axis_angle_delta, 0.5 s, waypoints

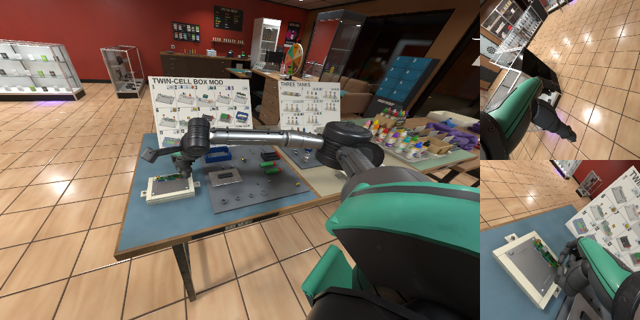R 535 -196 35, 5 -2 -100, 100 -2 5, 0, tips 15 37 105, 20 56 108, 7 44 73, -10 41 64, -22 40 58. L 477 359 298, 0 0 -100, -85 -53 0, 96, tips 15 12 123, 21 -106 124, 4 -106 125, -13 -107 122, -28 -104 102. Base. Head -40 30. Camera 131 -59 398, 58 -56 -59, -64 -76 9

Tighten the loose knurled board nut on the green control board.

right position: -0.1 0.2 0.0; rotation: -0.04 0.06 1.00 0.3; gripper: 0.4; thumb: 0.4 -0.3 0.0; index: -0.2 0.5 0.0; middle: 0.0 0.0 -0.1; ring: 0.0 0.0 0.0; little: 0.0 0.0 -0.1
left position: 0.0 0.1 0.0
base: 0.0 0.0 0.0
